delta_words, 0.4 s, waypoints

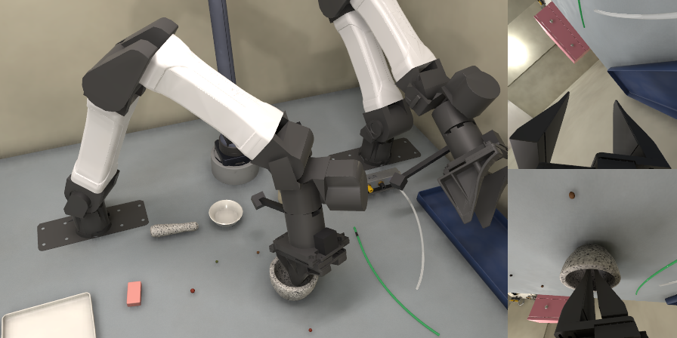R 74 685 487, 18 92 -34, 76 9 65, 7. L 361 602 546, 25 32 -91, 70 59 40, 75. Camera 711, 0 67 74, 100 -1 0

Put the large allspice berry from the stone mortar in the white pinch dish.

R left 11 up 64 away 18 tipnear 5 ccw 5 tipright 5 close 1
